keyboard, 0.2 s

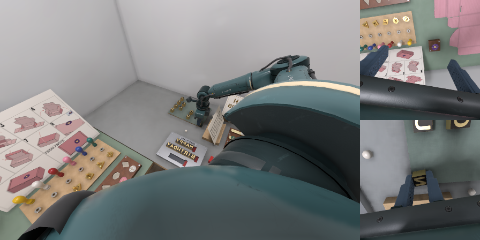R 119 561 474, 0 100 0, 37 0 93, 23. L -561 192 -31, 0 100 0, -75 0 -66, 110. Base. Head -41 49. Camera 592, 0 75 66, 100 0 0

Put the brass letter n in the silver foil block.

R> r17 x23
